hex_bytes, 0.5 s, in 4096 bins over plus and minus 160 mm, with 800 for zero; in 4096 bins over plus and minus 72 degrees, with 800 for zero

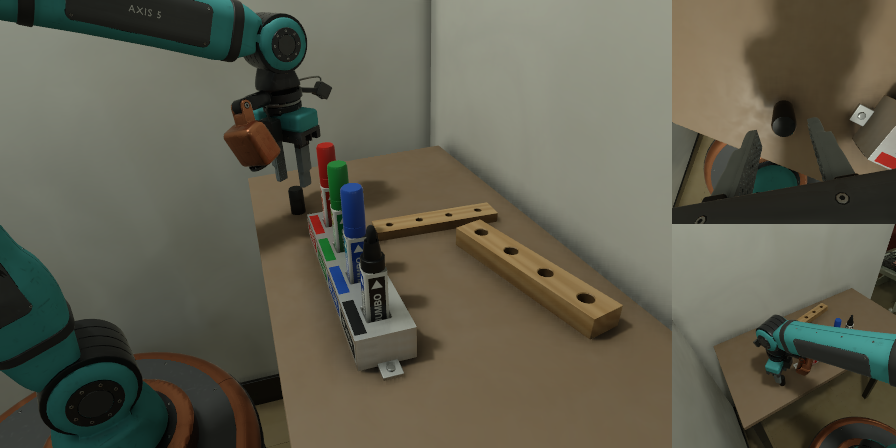R -106 332 767, 0 100 0, 79 0 -61, 46. Camera 402, -4 49 87, 100 9 0

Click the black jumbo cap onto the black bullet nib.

8087FD925800800800952
